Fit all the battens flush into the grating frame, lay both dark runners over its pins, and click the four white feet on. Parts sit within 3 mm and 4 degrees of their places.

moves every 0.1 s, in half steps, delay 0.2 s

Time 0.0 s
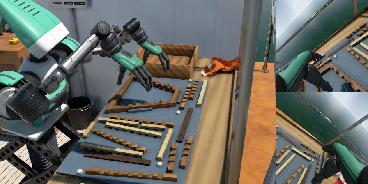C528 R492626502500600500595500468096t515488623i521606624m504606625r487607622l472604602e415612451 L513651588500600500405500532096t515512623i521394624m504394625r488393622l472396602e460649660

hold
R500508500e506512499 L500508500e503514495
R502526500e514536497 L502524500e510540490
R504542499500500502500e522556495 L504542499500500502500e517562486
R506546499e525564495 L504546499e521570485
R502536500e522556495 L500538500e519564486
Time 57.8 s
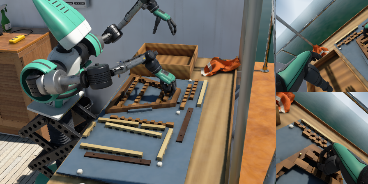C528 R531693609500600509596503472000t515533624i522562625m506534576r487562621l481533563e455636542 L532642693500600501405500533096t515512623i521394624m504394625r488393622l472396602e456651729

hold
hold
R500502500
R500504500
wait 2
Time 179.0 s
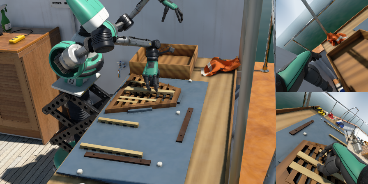C528 R521687606510599491471495404007t516529624i521569625m506534576r487569621l481533563e460615588 L550642752500600501405500532096t515512623i521394624m504394625r488393622l472396602e473651788

R567506468491500504500e533532542
R548514476492498502500e525526533
R526522488
R509532494t502498502
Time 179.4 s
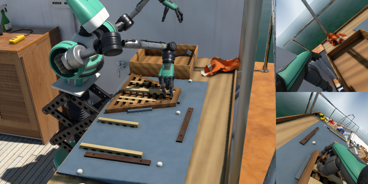C528 R537688599506599485472487405006t514531624i521569625m506534576r487569621l481533563e467622596 L550642752500600501405500532096t515512623i521394624m504394625r488393622l472396602e473651788

R500520498t500500501
R494506501
R492502502500500500500t500500499
R492502502t498500499
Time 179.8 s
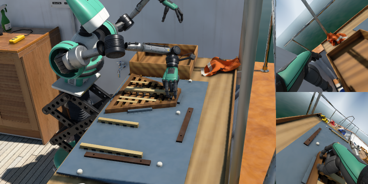C528 R539692597506598484473486405006t516530625i521569625m506534576r487569621l481533563e468624596 L550642752500600501405500532096t515512623i521394624m504394625r488393622l472396602e473651788

R492502502t497499499
R494500501t496498500
R500498500t496497500
R506498499t497496501
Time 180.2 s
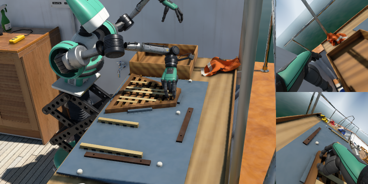C528 R537692598506599484473486405005t515531624i521569625m506534576r487569621l481533563e468624595 L550642752500600501405500532096t515512623i521394624m504394625r488393622l472396602e473651788

R506498499t500496502
Rt504497502
Rt507499502
Rt509501501
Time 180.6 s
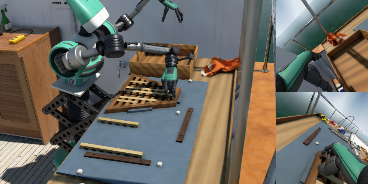C528 R538692598506599484473486405008t512529625i521569625m506534576r487569621l481533563e468624596 L549642752500600501405500532096t515512623i521394624m504394625r488393622l472396602e473651788

R502500500t507503499
R502488500t503505498
R495474497t497503498
R474468483t495500499
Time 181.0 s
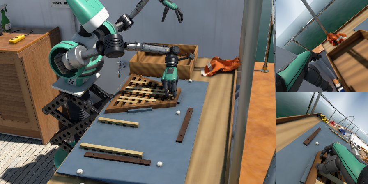C528 R538692598506599484473486405006t521530625i521569625m506534576r487569621l481533563e468624596 L549642752500600501405500532096t515512623i521394624m504394625r488393622l472396602e473651788

R450474468504500499500t495498500
R431486453505500497500e447460432
R419496446505502497500e436462428
R415500444506502499500
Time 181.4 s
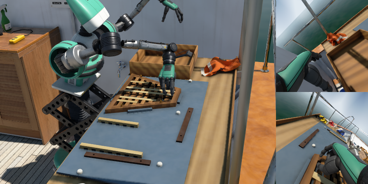C528 R531686593507599485473488405005t516531624i521569625m506534576r487569621l481533563e460617586 L550642752500600500405500532096t515512623i521394624m504394625r488393622l472396602e473651788

R415500444504500499500
R415500444504500499500t500499500
R412500443506502499500e415494434
R414500442506502499500e408510432
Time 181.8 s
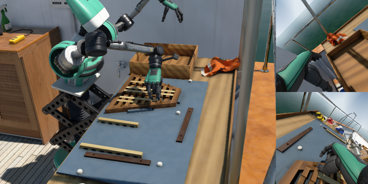C528 R513686581509599488473491404006t515531624i521569625m506534576r487569621l481533563e444613570 L550642752500600501405500532096t515512623i521394624m504394625r488393622l472396602e473651788

R415500444504500499500e405534428
R415500444504500499500e399554429
R417500444505500497500e393570437
R415500444e389580448
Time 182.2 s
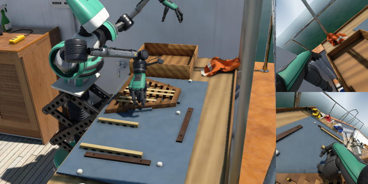C528 R495686569511599492472495404006t515530624i521569625m506534576r487569621l481533563e422619555 L550642752500600500405500532096t515512623i521394624m504394625r488393622l472396602e473651788

R415502444504502499500e388588462
R424508451504502499500e401590478
R436516458504502499500e414582491
R459524472
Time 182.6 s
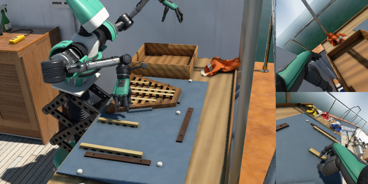C528 R477686556513599496472500404006t515530624i521569625m506534576r487569621l481533563e399638546 L549642752500600501405500532096t515512623i521394624m504394625r488393622l472396602e472651788

R481528488
R495520497
hold
R500500500500500500500
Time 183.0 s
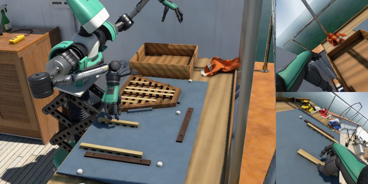C528 R470691551514599497472501404006t515530624i521569625m506534576r487569621l481533563e391645546 L549642752500600501405500532096t515512623i521394624m504394625r488393622l472396602e473651788

hold
R500502500
R500510500
R498520498498500498500
R498524498
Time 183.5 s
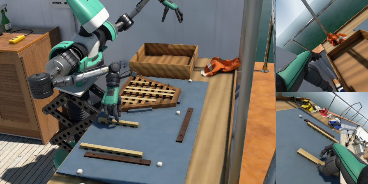C528 R470692551513599497472501404006t515530624i521569625m506534576r487569621l481533563e391645546 L549642752500600501405500532096t515512623i521394624m504394625r488393622l472396602e473651788

R500522500
R500514500
hold
hold
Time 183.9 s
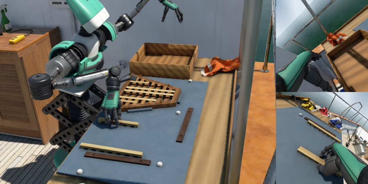C528 R470697551514599496472500404006t515530624i521569625m506534576r487569621l481533563e391646546 L549642752500600501405500532096t515512623i521394624m504394625r488393622l472396602e473651788

hold
Rt500503500i500492500r500492500
hold
hold
Ri500496499
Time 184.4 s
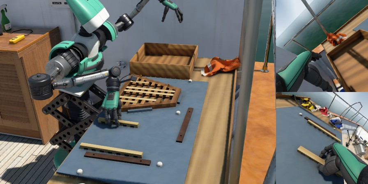C528 R469697551514599496472500404002t515532624i521563626m506534576r487563622l481533563e391646546 L549642752500600501405500532096t515512623i521394624m504394625r488393622l472396602e473651788

Rt500502500i500495499
Rt500504500i500494499
Rt500506500i500494499
Rt500507499
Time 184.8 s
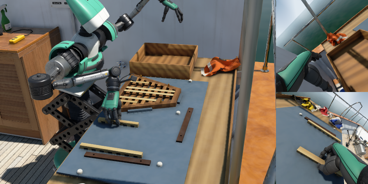C528 R469697551514599496472500404002t515531625i521561626m506534576r487562622l481533563e391646546 L549642752500600501405500532096t515512623i521394624m504394625r488393622l472396602e473651788

Rt500509498
Rt500509497i499495498r500499500
hold
hold
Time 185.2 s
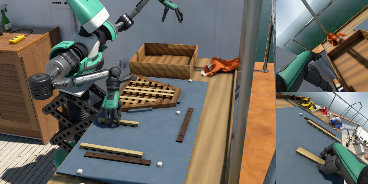C528 R469697551514599496472500404000t515532625i521561626m506534576r487562622l481533563e391646546 L549642752500600501405500532096t515512623i521394624m504394625r488393622l472396602e473651788

R500482500
R500464500
R500454500
R502454502
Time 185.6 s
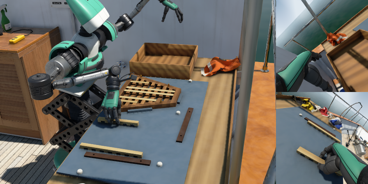C528 R469693551514599496472500404000t514533625i521561626m506534576r487562622l481533563e390646546 L550642752500600501405500532096t515512623i521394624m504394625r488393622l472396602e473651788

R517454511
R538458525
R562472542
R581490554500502498500
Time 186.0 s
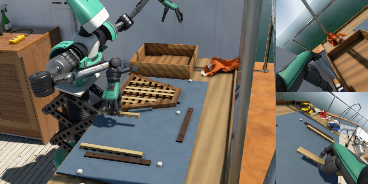C528 R473684554514599496472500404000t514533625i521561626m506534576r487562622l481533563e396641546 L549642752500600501405500532096t515512623i521394624m504394625r488393622l472396602e473651788

R590498561
R591498563500500498500
R586498568499500496500
R581500575e599468544
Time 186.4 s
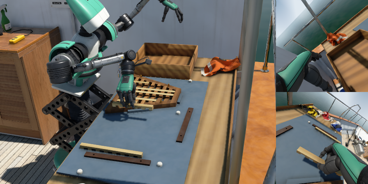C528 R492682566515599495471500404000t514533625i521561626m506534576r487562622l481533563e419629550 L550642752500600501405500532096t515512623i521394624m504394625r488393622l472396602e473651788

R569498584e592460556
R556496592499500496500e583462562
R540498600e572460569
R522498606501500496500e558454574
